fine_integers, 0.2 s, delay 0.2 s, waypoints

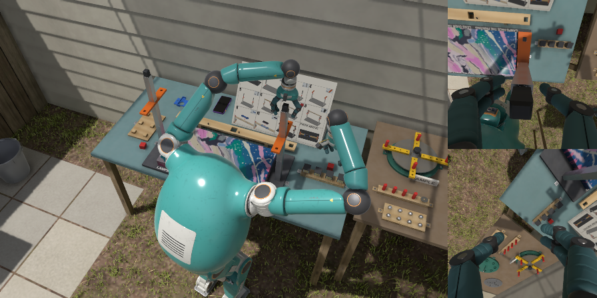R 408 -347 1136, 15 -7 -99, 50 87 1, 60, tips 0 -39 145, 12 38 146, -12 38 147. L 458 -75 1196, 0 2 -100, 26 -97 -2, 57, tips 0 37 145, 12 -36 147, -12 -37 146. Base. Camera -631 -639 2346, 50 43 -75, 61 -79 -4
40756,-34684,113626,7729,28786,-504,5959,0,-3877,14509,1152,3793,14640,-1151,3789,14682,45789,-7550,119569,-30974,-4054,13,5681,0,3729,14525,1152,-3629,14651,-1152,-3694,14636,0,0,0

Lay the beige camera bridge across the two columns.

40717,-34679,113562,7662,28909,-559,6016,0,-3899,14510,1152,3827,14643,-1151,3824,14686,45774,-7566,119594,-30975,-4052,14,7520,0,4687,14507,1151,-4590,14633,-1151,-4532,14607,2,-24,-6
